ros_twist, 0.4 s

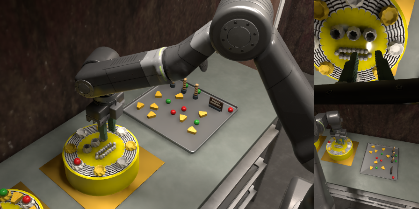R 665 89 130, 0 0 -100, 2 -100 0, 28. Base. Camera 206 617 813, 38 -67 -64, -85 -52 3

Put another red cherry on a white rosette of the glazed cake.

twist: {linear: {x: -0.040, y: -0.223, z: -0.020}, angular: {x: 0.00, y: 0.00, z: 0.00}}
gripper: {position: 0.028}
cmd_vel: {linear: {x: 0.000, y: 0.000}, angular: {z: 0.000}}
